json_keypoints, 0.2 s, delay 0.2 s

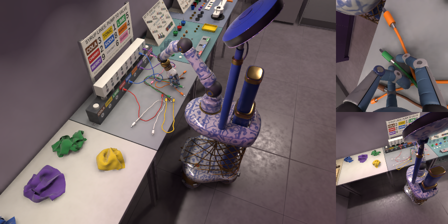R 365 -155 870, -55 4 -84, 83 -6 -55, 29, tips 0 28 100, 17 9 147, -18 9 147. Base. Camera -143 1226 2169, 27 -62 -74, -92 -39 -1
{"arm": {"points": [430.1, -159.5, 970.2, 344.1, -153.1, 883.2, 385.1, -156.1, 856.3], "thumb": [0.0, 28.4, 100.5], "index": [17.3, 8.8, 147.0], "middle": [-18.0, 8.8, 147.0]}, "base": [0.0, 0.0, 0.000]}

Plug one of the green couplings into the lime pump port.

{"arm": {"points": [430.1, -159.5, 970.1, 351.2, -153.7, 878.5, 378.2, -155.7, 860.8], "thumb": [0.0, 28.4, 102.7], "index": [2.2, 1.2, 142.3], "middle": [-0.7, 0.8, 140.9]}}
